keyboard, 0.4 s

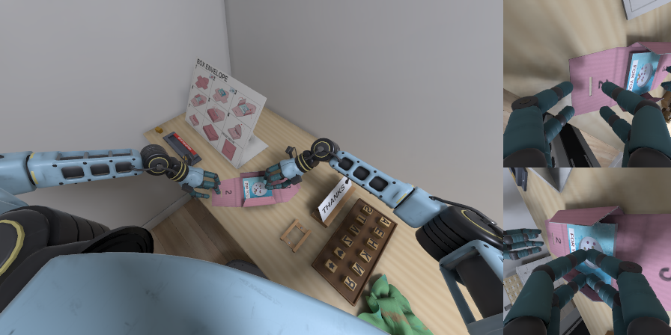R 63 535 305, -69 72 -6, 72 69 5, 0, tips 18 -7 131, 19 6 131, -19 5 131, -19 -8 131. L -144 547 284, 50 87 5, 86 -50 9, 34, tips 19 25 131, 19 -25 131, -19 -25 131, -19 25 131. Base. Camera 586, 0 82 57, 100 0 0

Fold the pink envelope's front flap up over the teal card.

R> a1 f25 w1 middle 0 1 0 L> f8 l2
